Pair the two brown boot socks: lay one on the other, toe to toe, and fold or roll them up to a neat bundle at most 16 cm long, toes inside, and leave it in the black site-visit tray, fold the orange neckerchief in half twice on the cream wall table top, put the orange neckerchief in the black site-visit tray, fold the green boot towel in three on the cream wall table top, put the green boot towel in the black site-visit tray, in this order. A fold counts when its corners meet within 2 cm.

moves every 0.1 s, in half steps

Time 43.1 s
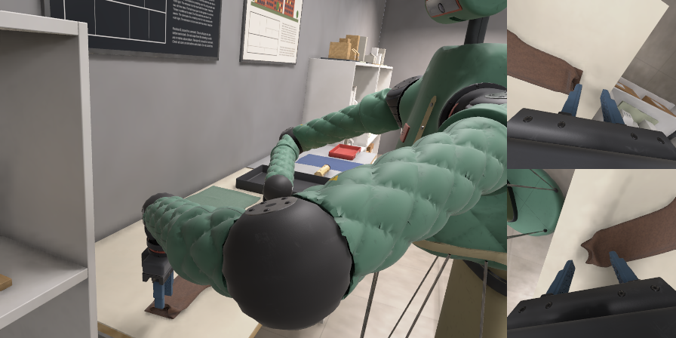C516 R520644512493600498404493473065e548578636 L460635439501600506481506402035e513543330

R489482497 L542428435
R489486497499500503500 L547432433
R492490498 L552438432
R495492498 L551440435
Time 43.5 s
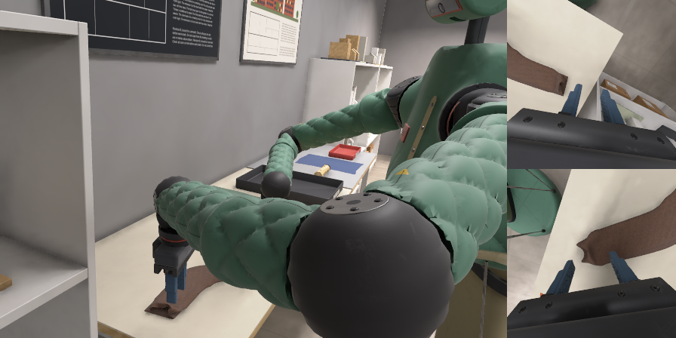C516 R518642512492600498404492473065e547577636 L470621424501600506481506402035e526536315

R495494498 L551444435
R496496500 L546450442e555472455
R497496499 L535460455
L522474474
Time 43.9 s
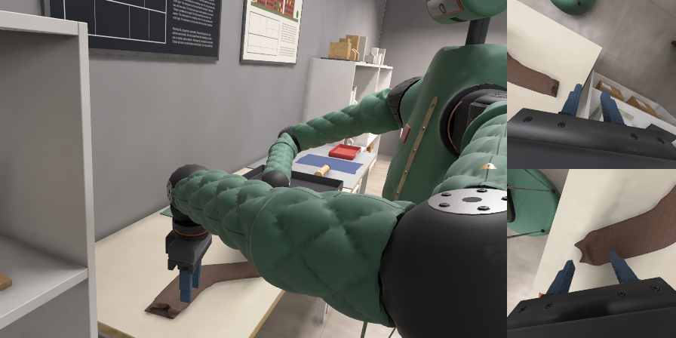C516 R517641511492600498404492473065e546577635 L478612413501600506481506402035e540530304

L511488491
hold
hold
hold
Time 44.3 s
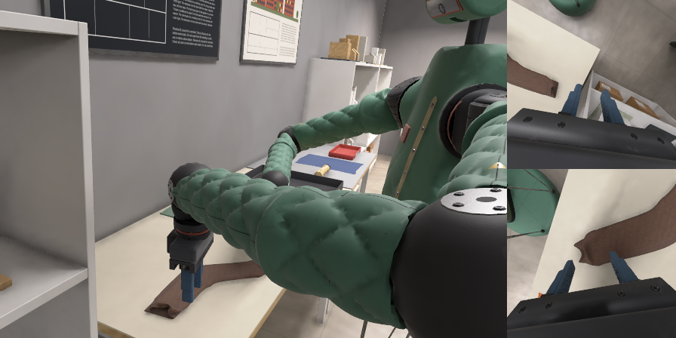C516 R517641511492600498404492473065e546577635 L479611412502600506481506402035e541529303

hold
R504498503
R504498503 L504496503
hold
